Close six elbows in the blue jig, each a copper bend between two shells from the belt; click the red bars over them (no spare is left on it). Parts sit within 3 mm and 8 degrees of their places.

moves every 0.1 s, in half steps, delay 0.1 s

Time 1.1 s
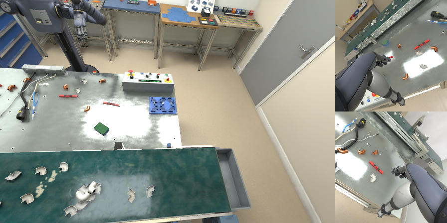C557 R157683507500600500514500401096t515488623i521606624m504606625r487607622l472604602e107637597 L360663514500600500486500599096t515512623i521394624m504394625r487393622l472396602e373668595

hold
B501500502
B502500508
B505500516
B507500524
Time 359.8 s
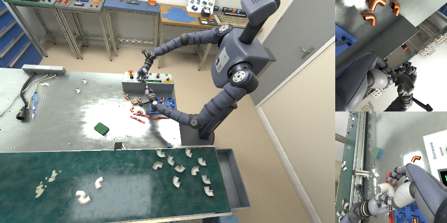C557 R481698443523527406416555496033t515523624i524571625m507571625r490540566l478539560e559655529 L486704442476454586524412460000t516459625i517446626m507456570r490459562l479460556e568680349

Rt500503500i500496500m500495500
Rt500503500i500496500m500495500r500500501 L500500500
Rt500503500i500496500m500496500
Rt500501500i499500500m499500500
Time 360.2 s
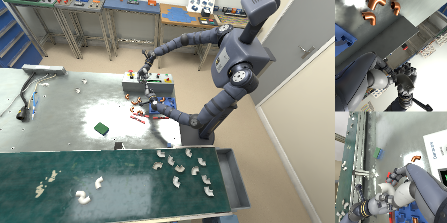C557 R481698443523527406416555495026t515526624i524567625m507566625r490540566l479539560e559655529 L486704442476454586524412460000t516459625i517446626m507456570r490459562l479460556e568680349

Rt500501500i500499500m500499500r500500499l500500499
Rt500502500i500499500
hold
Rm500498500r500500498l500500499
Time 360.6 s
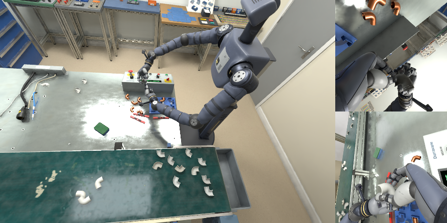C557 R481698443523527406416555495023t515527624i524565625m506565625r490540566l479539559e559656529 L486704442476455586524412460000t516459625i517446626m507456570r490459562l479460556e568680349

Rt500502500i500499500l500500498
Rr500501498
Rt500503500i500498500
Rm500498499
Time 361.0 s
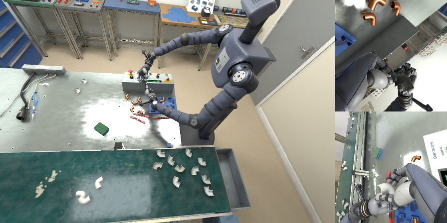C557 R481698443523527406416555495022t515528624i524565625m507564626r490540564l479539557e559656529 L486704442476454586524412460000t516459625i517446626m507456570r490459562l479460556e568680349

Rm500497499
hold
Rm500498500
hold
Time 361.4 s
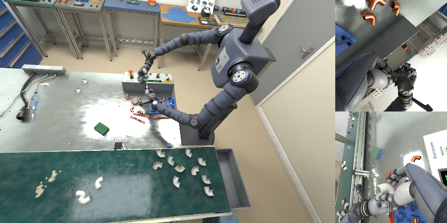C557 R481698443523527406416555495021t515528625i524564625m507563625r490541563l479539557e559656529 L486704442476454586524412460000t515459625i517446626m507456570r490459562l479460556e568680349

Rt500502500 L502500499
Rr500500501
Rl500500501
Rt501502499
